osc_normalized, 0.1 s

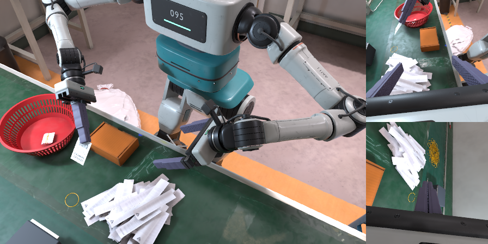R 520 -56 174, 51 70 -50, 64 8 77, 0. L 400 177 199, 10 -76 -65, -99 -13 0, 128. Base. Camera 797 526 881, -53 -41 -74, -61 79 -1

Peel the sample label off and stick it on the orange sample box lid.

[-0.137, -0.036, -0.009, 0.000, 0.000, 0.000, 1.00, 0.000, 0.000, 0.000, 0.000, 0.000, 0.000, -1.00, 0.000, 0.000, 0.000]
